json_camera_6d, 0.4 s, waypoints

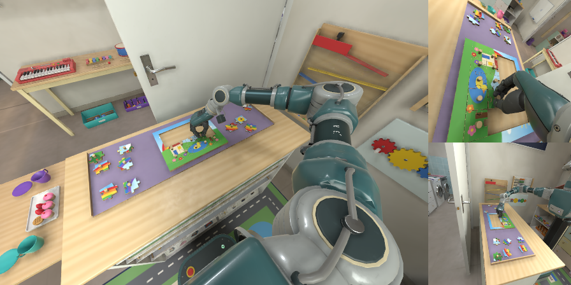R -63 -39 672, 1 62 78, -100 4 -2, 3, tips 15 38 125, 24 55 125, 6 57 126, -10 41 60, -22 40 55. Base. Camera 541, 0 -62 -78
{"arm": {"position": [-0.063, -0.039, 0.672], "rotation": [0.043, 0.783, -0.620, -0.999, 0.042, -0.016], "gripper": 0.003, "thumb": [0.015, 0.038, 0.125], "index": [0.024, 0.055, 0.125], "middle": [0.006, 0.057, 0.126], "ring": [-0.010, 0.041, 0.060], "little": [-0.022, 0.040, 0.055]}, "base": [0.000, 0.000, 0.000]}

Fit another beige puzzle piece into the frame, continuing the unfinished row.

{"arm": {"position": [-0.062, -0.037, 0.674], "rotation": [0.035, 0.782, -0.622, -0.999, 0.035, -0.012], "gripper": 0.000, "thumb": [0.014, 0.044, 0.123], "index": [0.023, 0.053, 0.125], "middle": [0.006, 0.053, 0.124], "ring": [-0.010, 0.041, 0.060], "little": [-0.021, 0.040, 0.055]}, "base": [0.000, 0.000, 0.000]}
